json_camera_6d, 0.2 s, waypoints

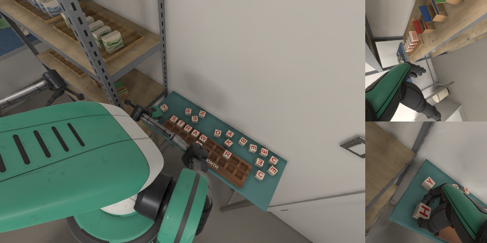R -171 -20 994, -9 50 86, 63 -65 44, 33, tips 15 21 125, 24 68 126, 7 69 125, -10 40 66, -22 39 59. L -619 -120 808, -72 52 46, 2 68 -73, 96, tips 15 12 123, 21 -106 124, 4 -106 125, -13 -107 122, -28 -104 102. Base. Camera 879, 5 -52 -85
{"right": {"position": [-0.171, -0.020, 0.994], "rotation": [-0.775, -0.579, 0.253, 0.625, -0.648, 0.435], "gripper": 0.033, "thumb": [0.015, 0.021, 0.125], "index": [0.024, 0.068, 0.126], "middle": [0.007, 0.069, 0.125], "ring": [-0.010, 0.040, 0.066], "little": [-0.022, 0.039, 0.059]}, "left": {"position": [-0.619, -0.120, 0.808], "rotation": [0.690, 0.516, 0.508, 0.025, 0.684, -0.729], "gripper": 0.096, "thumb": [0.015, 0.012, 0.123], "index": [0.021, -0.106, 0.124], "middle": [0.004, -0.106, 0.125], "ring": [-0.013, -0.107, 0.122], "little": [-0.028, -0.104, 0.102]}, "base": [0.000, 0.000, 0.000]}

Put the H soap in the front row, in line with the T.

{"right": {"position": [-0.170, -0.031, 0.977], "rotation": [-0.775, -0.579, 0.253, 0.625, -0.648, 0.435], "gripper": 0.017, "thumb": [0.016, 0.038, 0.121], "index": [0.023, 0.060, 0.124], "middle": [0.006, 0.063, 0.123], "ring": [-0.010, 0.040, 0.063], "little": [-0.021, 0.040, 0.057]}, "left": {"position": [-0.619, -0.120, 0.808], "rotation": [0.690, 0.516, 0.508, 0.025, 0.684, -0.729], "gripper": 0.096, "thumb": [0.015, 0.012, 0.123], "index": [0.021, -0.106, 0.124], "middle": [0.004, -0.106, 0.125], "ring": [-0.013, -0.107, 0.122], "little": [-0.028, -0.104, 0.102]}, "base": [0.000, 0.000, 0.000]}
